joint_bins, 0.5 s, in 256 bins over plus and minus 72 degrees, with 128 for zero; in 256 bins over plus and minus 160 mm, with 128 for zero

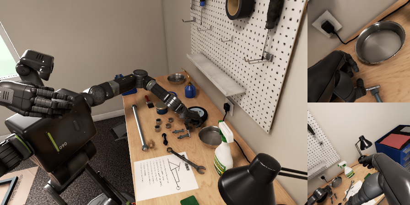R joints 123 43 -46 117 99 -88 115, 285 -51 563, 10 82 -56, 99 -12 1, 96, tips 15 -12 123, 21 106 124, 4 106 125, -13 107 122, -28 104 102. L joints 28 80 -37 107 43 -69 78, 436 506 34, 4 -4 -100, -70 -71 0, 8, tips 17 -30 106, 18 -64 108, 6 -44 74, -10 -40 66, -21 -39 60. Torso joints 324. Camera 795 -272 821, -52 65 -56, 83 55 -13

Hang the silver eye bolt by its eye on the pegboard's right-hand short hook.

128 128 128 128 128 128 128 255 128 128 128 128 128 128 128 128 128 128 128 128 128 128 128 119 135 124 135 124 140 135 21 128 128 128 128 128 128 128 128 128 128 128 128 128 128 128 128
